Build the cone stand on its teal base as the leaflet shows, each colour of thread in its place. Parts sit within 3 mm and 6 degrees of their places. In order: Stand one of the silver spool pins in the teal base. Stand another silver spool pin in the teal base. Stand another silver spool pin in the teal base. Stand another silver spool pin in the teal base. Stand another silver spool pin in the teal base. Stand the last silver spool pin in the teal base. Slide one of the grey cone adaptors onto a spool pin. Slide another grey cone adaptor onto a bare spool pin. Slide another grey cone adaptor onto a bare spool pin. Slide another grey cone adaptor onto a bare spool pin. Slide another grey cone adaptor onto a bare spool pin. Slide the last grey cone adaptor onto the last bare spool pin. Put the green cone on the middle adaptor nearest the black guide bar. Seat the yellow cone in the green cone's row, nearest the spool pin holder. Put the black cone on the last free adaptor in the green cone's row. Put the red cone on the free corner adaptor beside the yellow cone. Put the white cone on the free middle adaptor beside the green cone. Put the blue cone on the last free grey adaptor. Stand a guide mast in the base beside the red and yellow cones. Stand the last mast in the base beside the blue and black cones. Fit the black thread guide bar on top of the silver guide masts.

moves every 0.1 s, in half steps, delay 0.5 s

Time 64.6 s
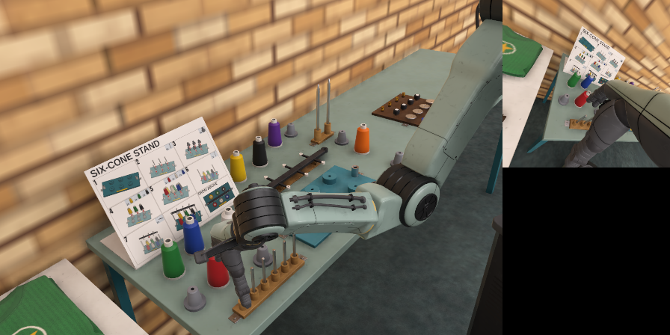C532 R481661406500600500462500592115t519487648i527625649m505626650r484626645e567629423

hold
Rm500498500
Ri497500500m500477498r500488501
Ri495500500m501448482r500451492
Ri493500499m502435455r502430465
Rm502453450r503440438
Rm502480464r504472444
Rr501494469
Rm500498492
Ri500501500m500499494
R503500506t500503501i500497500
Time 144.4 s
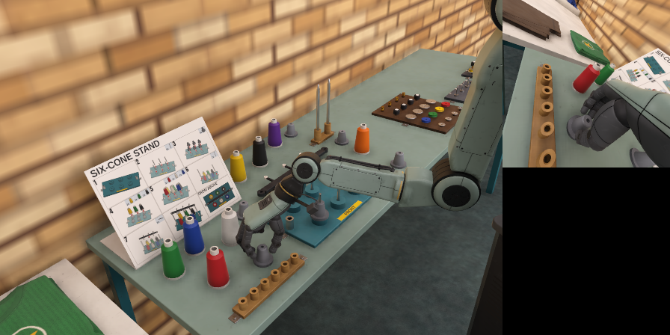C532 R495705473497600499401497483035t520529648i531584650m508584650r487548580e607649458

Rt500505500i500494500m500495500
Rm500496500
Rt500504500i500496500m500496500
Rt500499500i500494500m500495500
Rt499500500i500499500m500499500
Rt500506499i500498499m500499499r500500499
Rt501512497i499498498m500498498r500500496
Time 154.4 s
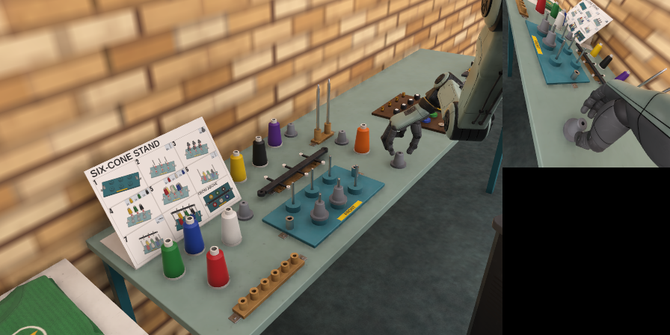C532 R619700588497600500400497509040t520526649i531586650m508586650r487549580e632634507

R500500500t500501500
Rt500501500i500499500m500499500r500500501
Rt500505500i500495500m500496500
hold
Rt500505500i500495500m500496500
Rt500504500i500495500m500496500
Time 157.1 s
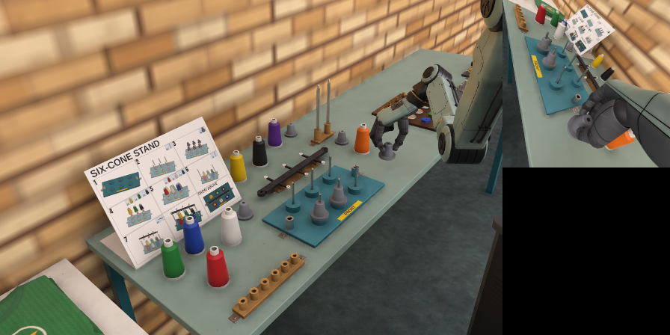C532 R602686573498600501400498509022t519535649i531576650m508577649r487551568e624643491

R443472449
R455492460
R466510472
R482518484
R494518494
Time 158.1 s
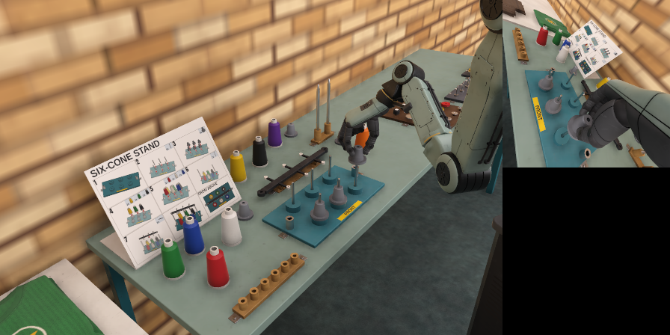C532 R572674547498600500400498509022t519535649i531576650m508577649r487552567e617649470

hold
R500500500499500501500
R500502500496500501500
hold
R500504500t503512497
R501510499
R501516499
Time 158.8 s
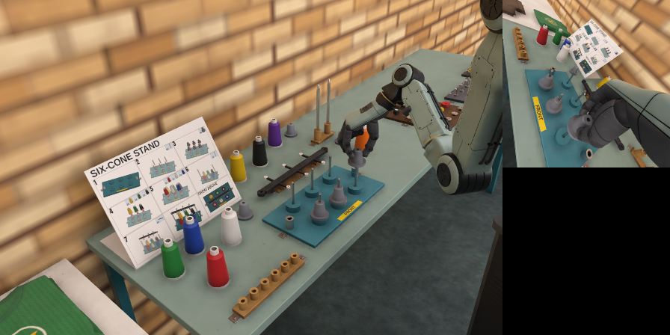C532 R572675546497600500400497509022t519535649i531576650m508577649r487552567e617649470

R500520500
R500526500
R500536500
R500544500
R500546500
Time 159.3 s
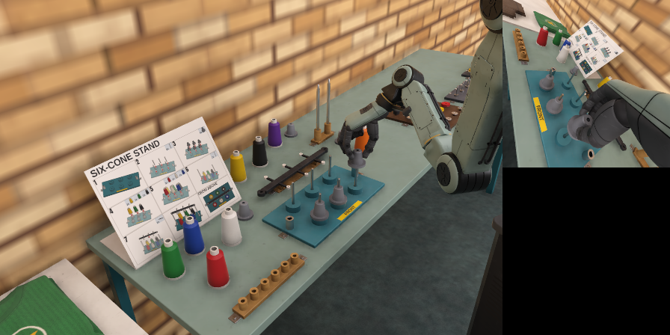C532 R572677546497600498400497509022t520535649i531576650m508577649r487552567e617649470

R500546500
R500542500
R500534500
R501524499
R500514500
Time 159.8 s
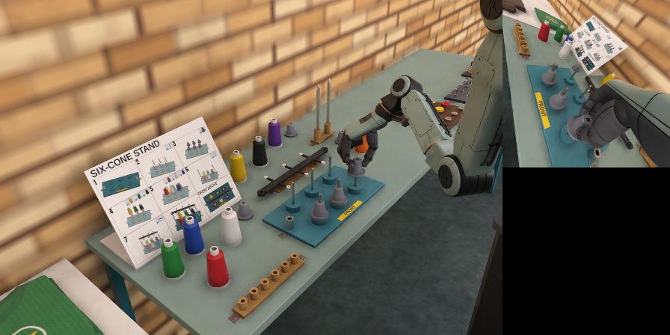C532 R572685546497600498400497509022t520535649i531576650m508577649r487552567e617649467

R500508500
R500504500
hold
hold
Rt501506499i499496499m500498500
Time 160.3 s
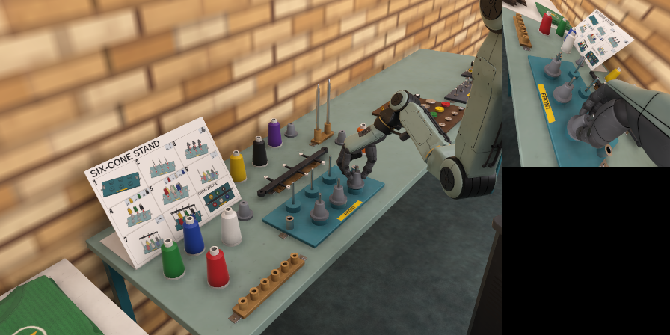C532 R572696546497600498400497509022t520535649i531576650m508577649r487552567e617649466

R500498500t499500500i500499500m500499500
R500496500t500499500i500501500m500501500
R500494500
R500490500t501500500i500501500m500501500
R500484500t500499500i500502500m500502500
R500470500t500495500i500506500m500505500r500500501
R501456504t500492500i500509500m500509500r500498505
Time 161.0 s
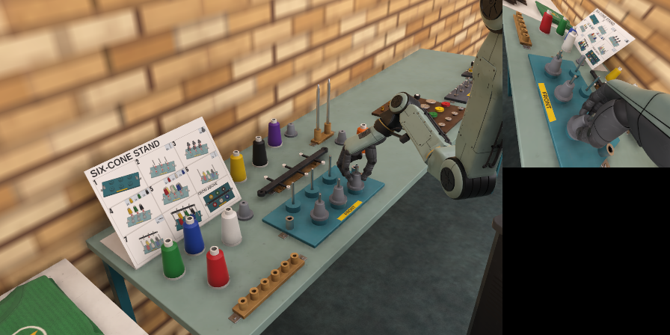C532 R572697546497600498400497509024t520534649i531577650m508578650r487552567e617649465

R510460527500498500500t500490500i500511500m500511500r500499506
R517474551500496500500r500499506
R520496559500496500500m500503500r500499506
R521510555500496500500r500499505
R517512542r500498505
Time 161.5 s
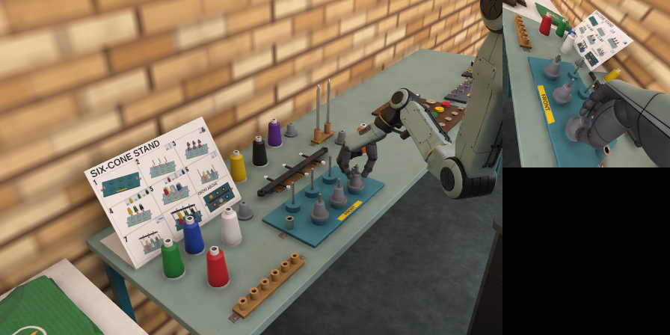C532 R572693546497600498400497509029t520532649i531580650m508581649r487552567e617649466

R511508528r500499503
R506504514
hold
hold
hold
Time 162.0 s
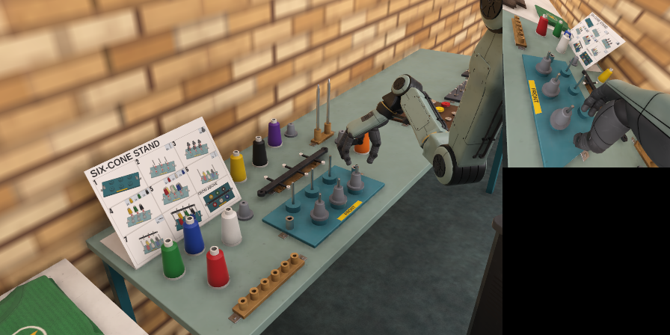C532 R576688558497600498400497506049t520522649i531591650m508591650r487549577e617647478

B503500500
B513500500
B526500500
B538500500
B546500500
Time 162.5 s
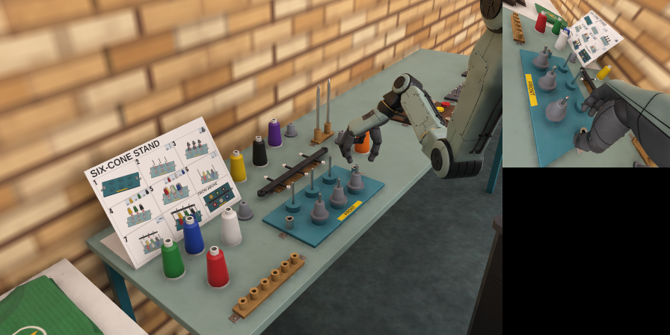C532 R578689562497600499400497506049t520522649i531591650m508591650r487548580e617646482

B550500500
B551500500
B548500500
B540500500
B530500500
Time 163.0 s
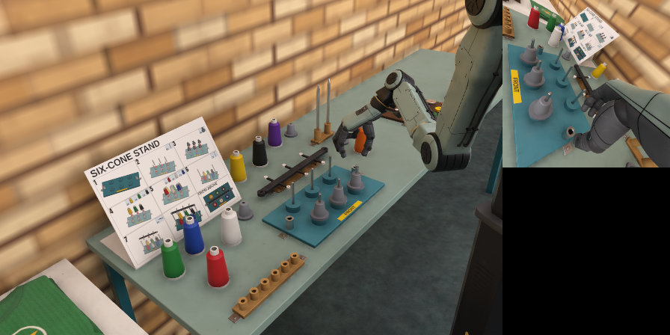C532 R573689574497600499400497506049t520522649i531591650m508591650r487548580e613646491

B517500500
hold
hold
hold
hold
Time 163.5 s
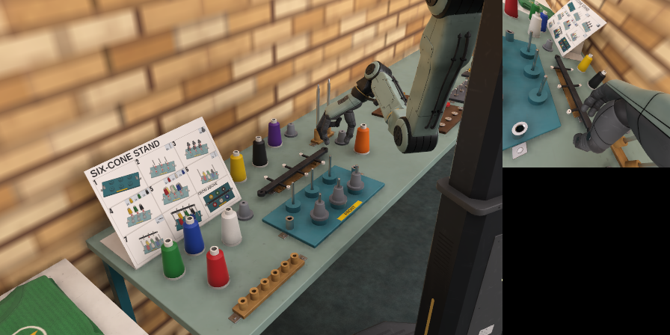C532 R563689598497600498400497506049t520522649i531591650m508591650r487548580e603646516

hold
hold
hold
hold
R504500507
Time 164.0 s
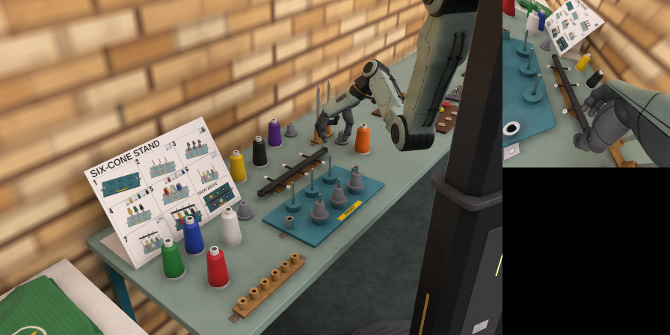C532 R563689599497600499400497506049t520522649i531591650m508591650r487548580e602646519

R507502521500498500500
R513504538500496500500
R520506554500496500500
R527506569501496499500
R533506581503494500500
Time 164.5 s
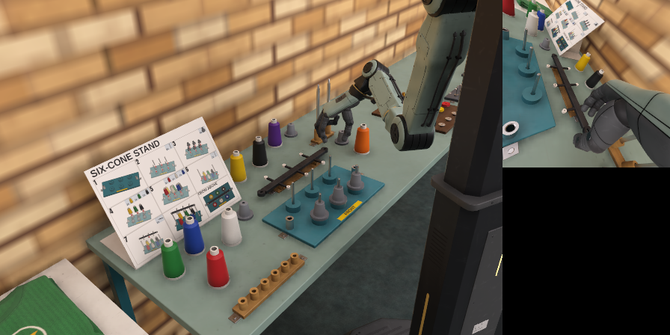C532 R563689600497600499400497506049t520522649i531591650m508591650r487548580e602646519

R533508586503492500500
R533508586503492500500
R528506573
R524504558501496499500
R516502538
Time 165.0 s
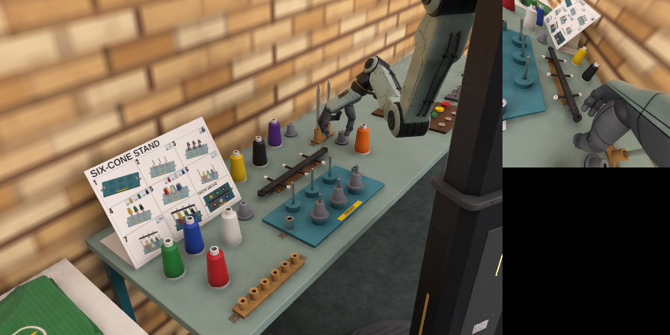C532 R568690614497600499400497502049t520522649i531591650m508591650r487548580e602642531

R509500525
R504502513
hold
R500500500
hold
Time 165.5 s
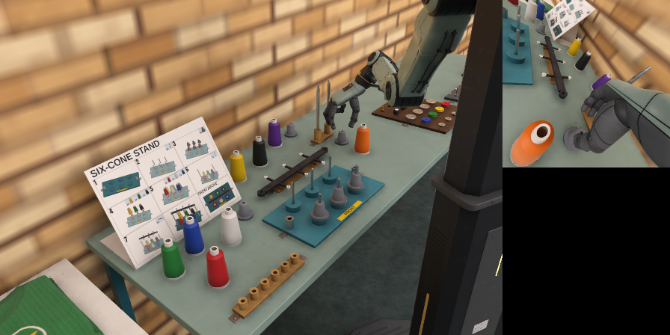C532 R576692634497600499400497496049t520522649i531591650m508591650r487548580e605629554

R500500500
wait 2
R501516501t500502500i499497500m500499501
R500532503t500505500i499494500m500496501
R500542503t500506500i500494500m500495500
R501546501t499502499i500498499m500499499
R501538499t500505499i500497499m500497499r500500499
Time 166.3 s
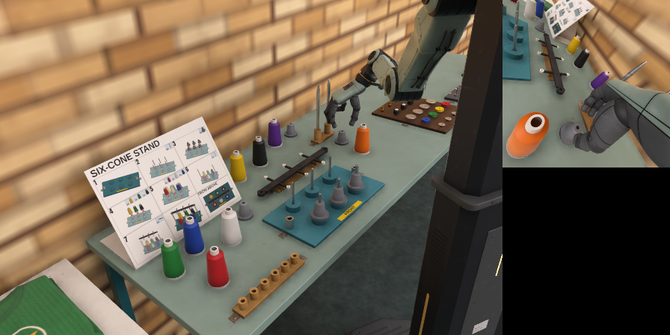C532 R576693636497600500400497496049t520522649i531591650m508591650r487548580e606626558

R500524500t500501500i500499500m500498500r500500501
R500510500t500501500i500499500m500499500r500499500
Rt500506499i500496499m500497499r500500498
R500500500t499500500i500501500m500499500r500500499
Rt500499500i500501500r500500501
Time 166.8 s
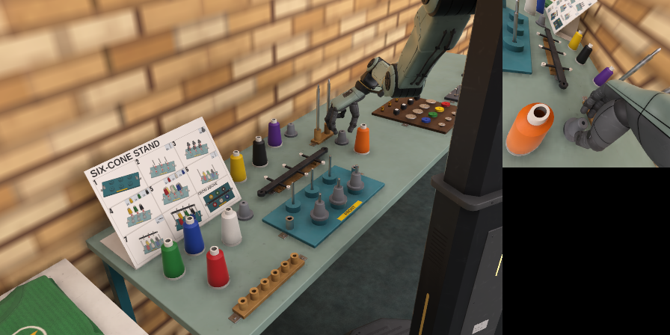C532 R577701637497600499400497496039t520527649i531585650m508586650r487548580e606624560

Rt500498501i500501501
Rt500503500i500496500m500496500r500500501
Rt500504500
Rt500505500i500495500m500495500
Rt500504500i500496500m500496500
Rt500503500i500496500m500496500
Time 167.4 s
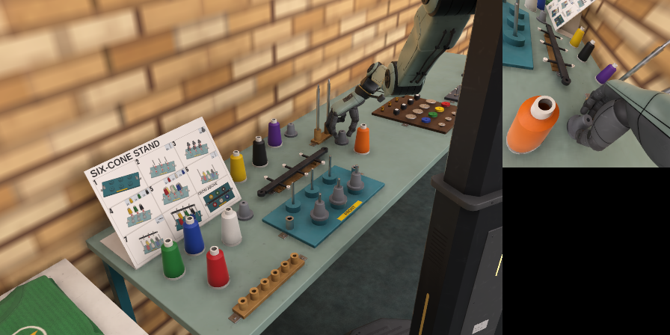C532 R577705637497600500400497496035t519529648i531584650m508584650r487548579e606623561

Rt500499500i500499500m500495500
Rt500503500i500499500m500499500
Rt501508498i499497499m500498499r500501497
Rt501512497i499495499m500498498r500500496
Rt500509498i499496499
R500492500t500509498i500495499m500495499r500500497
